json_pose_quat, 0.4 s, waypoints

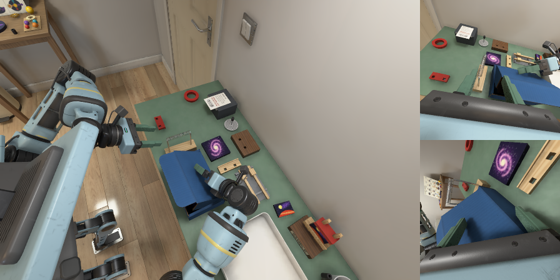R 667 -25 98, -14 78 -60, 60 -42 -68, 108. L 528 132 225, 83 1 -56, 1 -100 1, 55. Base. Camera 507 -267 814, 27 45 -85, 90 -43 6
{"right": {"position": [0.667, -0.025, 0.098], "rotation": [0.437, -0.837, -0.318, -0.081], "gripper": 0.108}, "left": {"position": [0.528, 0.132, 0.225], "rotation": [0.000, 0.884, 0.007, 0.468], "gripper": 0.055}, "base": [0.000, 0.000, 0.000]}

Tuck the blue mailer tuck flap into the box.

{"right": {"position": [0.667, -0.025, 0.097], "rotation": [0.436, -0.838, -0.319, -0.081]}, "left": {"position": [0.527, 0.132, 0.224], "rotation": [0.001, 0.884, 0.007, 0.467]}}
